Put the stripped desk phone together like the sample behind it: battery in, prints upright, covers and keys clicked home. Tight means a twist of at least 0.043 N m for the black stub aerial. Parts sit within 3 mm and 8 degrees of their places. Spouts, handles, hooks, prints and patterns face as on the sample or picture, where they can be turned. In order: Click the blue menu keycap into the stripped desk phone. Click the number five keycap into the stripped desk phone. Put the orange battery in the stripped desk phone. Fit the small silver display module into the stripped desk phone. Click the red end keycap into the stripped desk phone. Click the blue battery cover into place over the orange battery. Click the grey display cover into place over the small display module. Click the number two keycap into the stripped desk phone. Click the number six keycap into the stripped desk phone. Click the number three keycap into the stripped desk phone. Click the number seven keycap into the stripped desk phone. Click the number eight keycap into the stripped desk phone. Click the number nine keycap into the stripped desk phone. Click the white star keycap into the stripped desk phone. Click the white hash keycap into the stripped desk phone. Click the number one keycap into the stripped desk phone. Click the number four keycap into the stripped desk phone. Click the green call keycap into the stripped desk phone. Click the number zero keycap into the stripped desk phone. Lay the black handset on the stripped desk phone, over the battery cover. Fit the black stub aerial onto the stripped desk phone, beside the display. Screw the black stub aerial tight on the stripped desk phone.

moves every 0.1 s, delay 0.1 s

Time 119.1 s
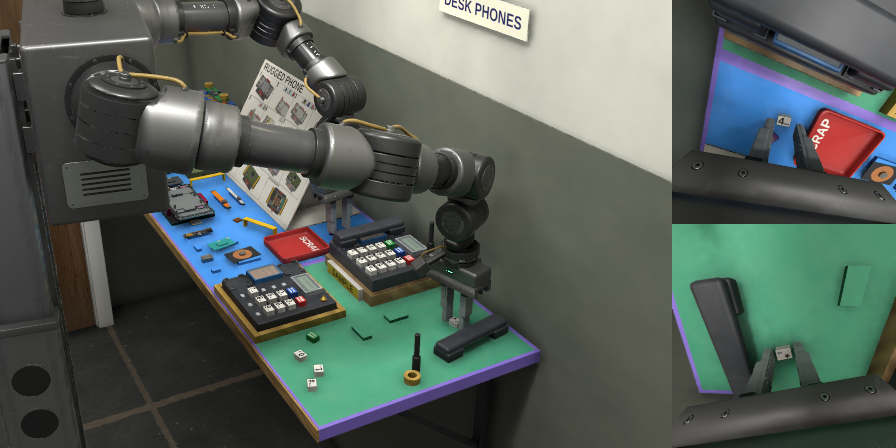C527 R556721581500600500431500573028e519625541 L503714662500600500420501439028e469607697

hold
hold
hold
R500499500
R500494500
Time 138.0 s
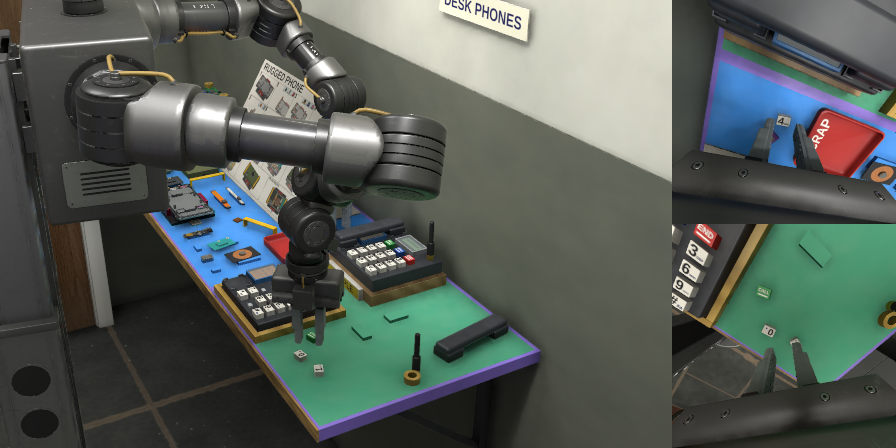C527 R492709548500600500599500487024e525609509 L503714662500600500420501439028e469607697

R507514492500481500500
R502509498500489500500
hold
hold
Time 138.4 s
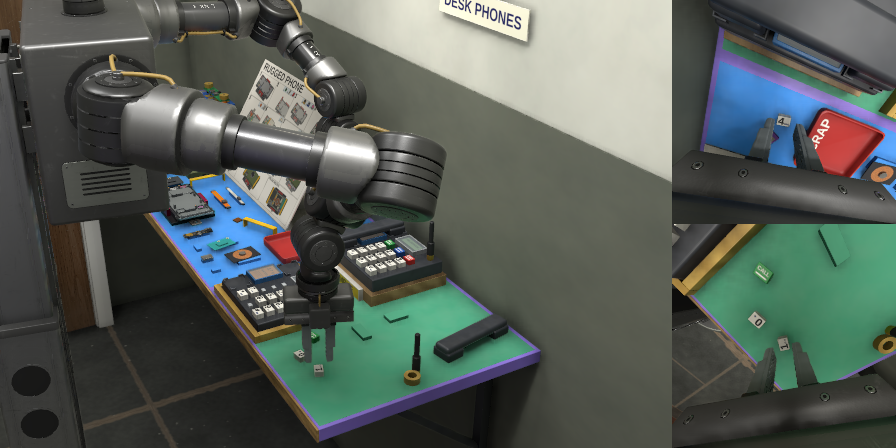C527 R494714545500600500599500511024e523612501 L503714662500600500420501439028e469607697

R500500500
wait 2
R500505500
R499511500
R499513500
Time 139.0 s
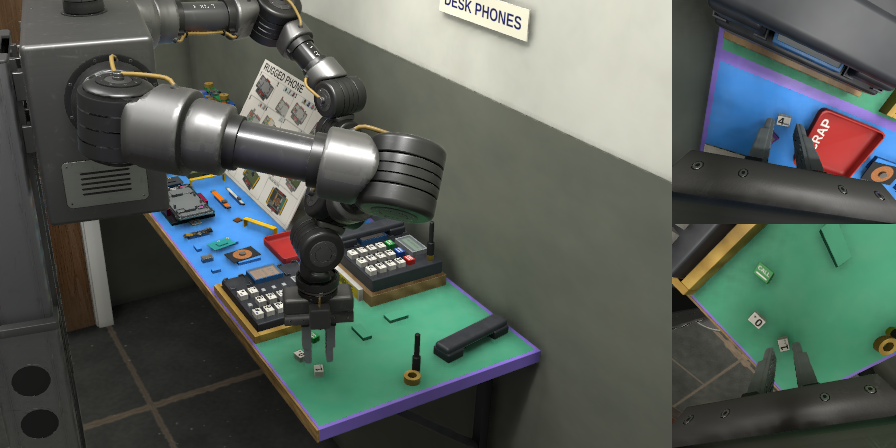C527 R494715545500600500599500511024e523613501 L503714662500600500420501439028e469607697

R500512500
R500508500
R500505500500500500476
hold
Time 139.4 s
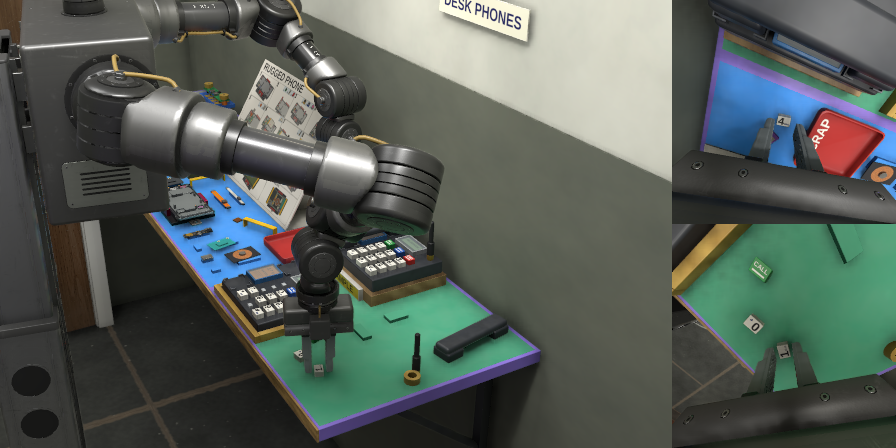C527 R494720545500600500599500511024e522617501 L503714662500600500420501439028e469607697

hold
hold
hold
hold
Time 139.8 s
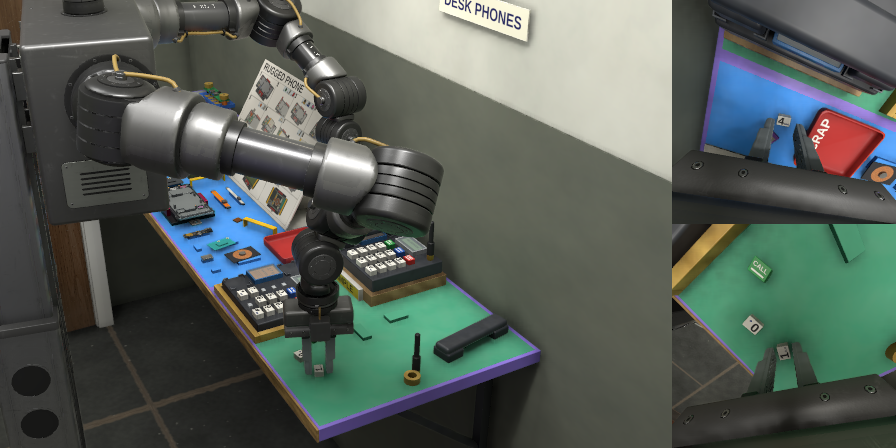C527 R494720545500600500599500511019e522617501 L503714662500600500420501439028e469607697

hold
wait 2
R500495500
R499489500
R499483501500507500500
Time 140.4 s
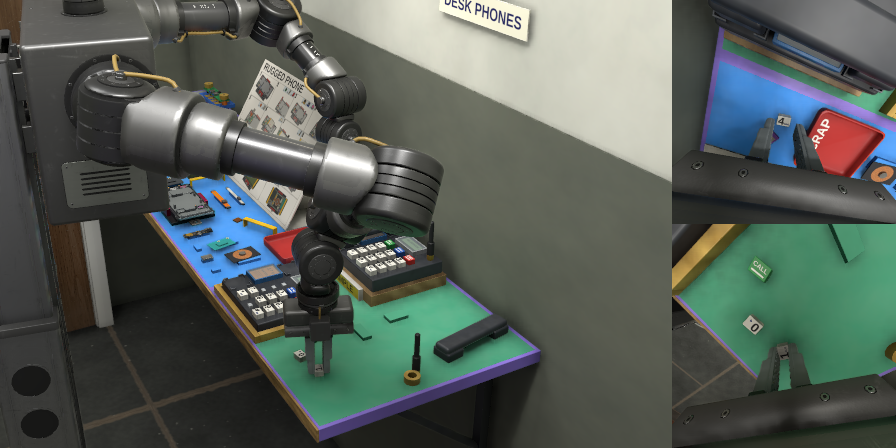C527 R494720545500600500599500511014e522617501 L503714662500600500420501439028e469607697

R499480502500515500500
R497478510500526500500
R492479518500535500500e506484527
R489484526499540500500
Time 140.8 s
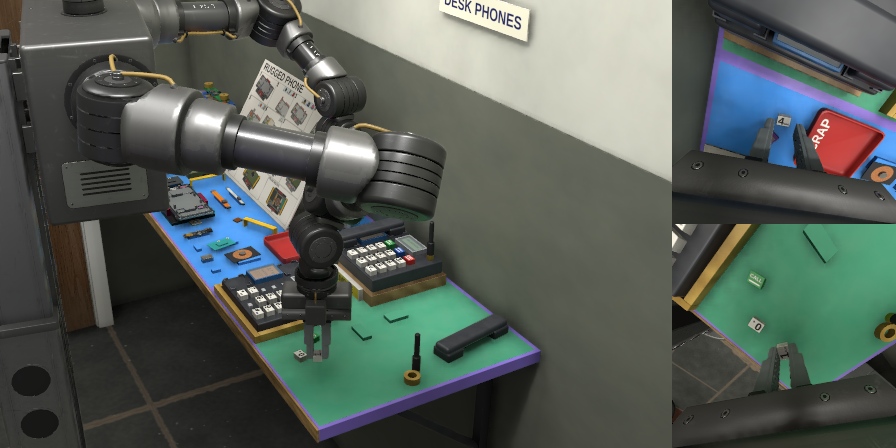C527 R494712546500600501600500491014e523612502 L503714662500600500420501439028e469607697

R488489531499541500500
R488494533500541500500
R487496533500542500500
R486498533500542500500
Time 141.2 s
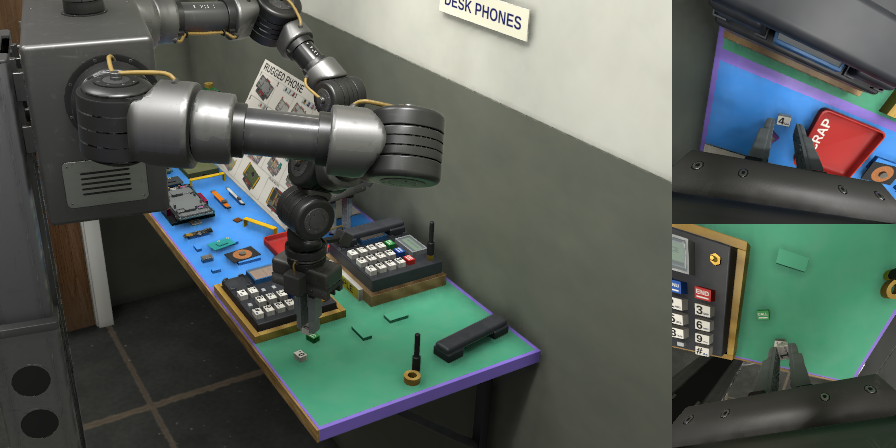C527 R489707558500600500579500439014e525608518 L503714663500600500420500439028e469607697

R487498533500541500500e496501541
R487498533501541500500e495499538
R487498533501542500500
R487500533500542500500
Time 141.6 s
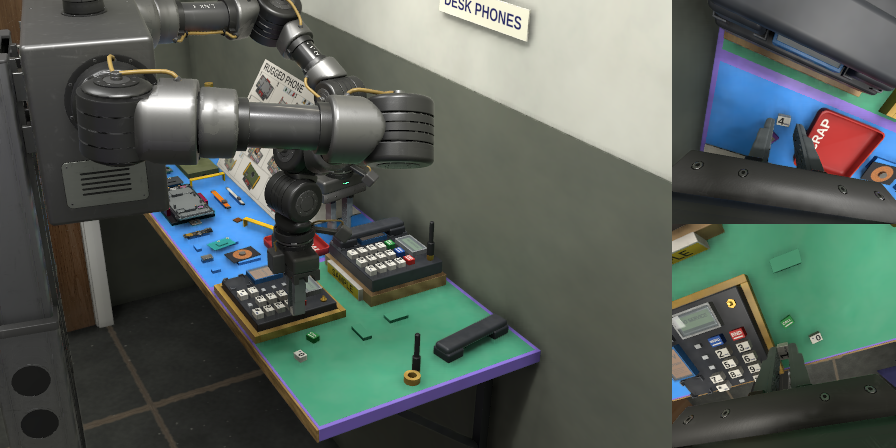C527 R484706571500600500533500406014e523609535 L503714662500600500420501439028e469607697

R487500533500542500500
R487500533500541500500
R487500533500541500500
R487501533500541500500e487496535
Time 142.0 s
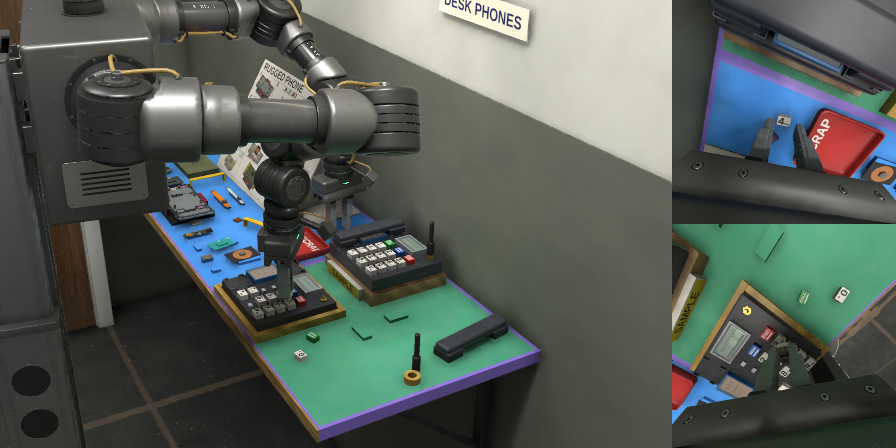C527 R478706585500600500475500403014e520611549 L503714662500600500420501439028e469607697

R488502532500541500500e486492535
R490503527501539500500
R492505521500534500500
R495506512500525500500
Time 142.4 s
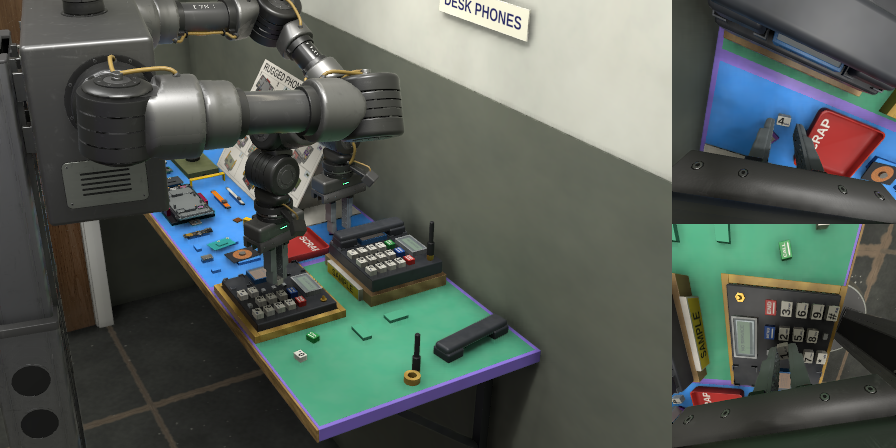C527 R473707598500600500427500432014e514611562 L503714662500600500420501439028e469607697

R498506505500515500500
R499504501501507500500
hold
R500500500
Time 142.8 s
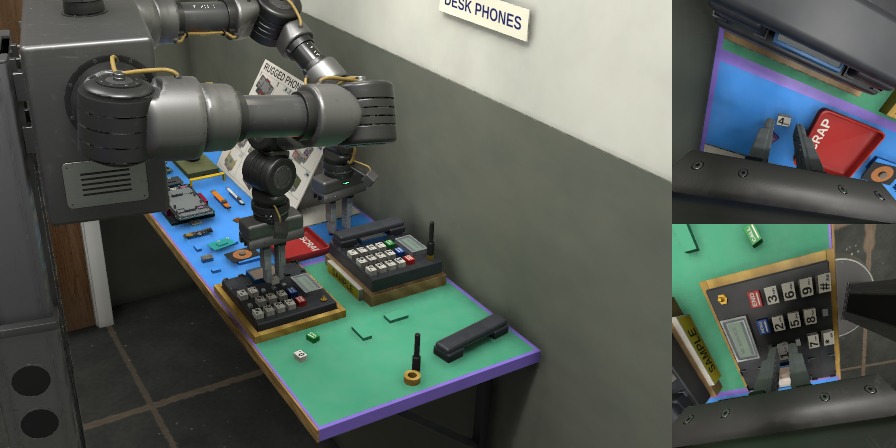C527 R472709601500600500412500452014e512614564 L503714662500600500420501439028e469607697

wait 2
R500503500
R500506499
R499507499
R500507499
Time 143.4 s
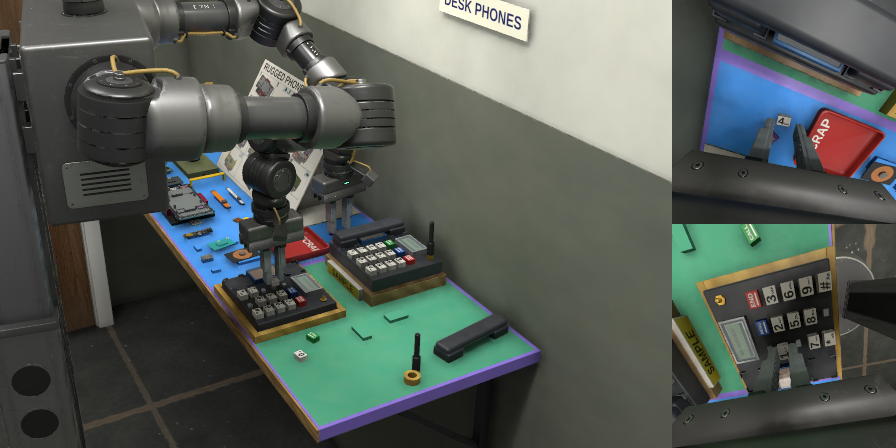C527 R472710601500600500412500452014e512615564 L503714662500600500420501439028e469607697

R500507500
R500507500
R500507500
R500509500
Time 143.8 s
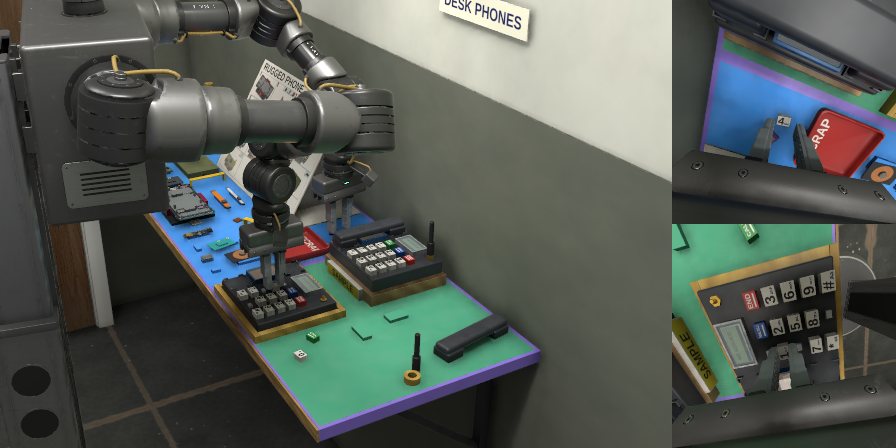C527 R472712601500600500412500452014e512617564 L503714662500600500420501439028e469607697

hold
hold
R500505500
R500501500
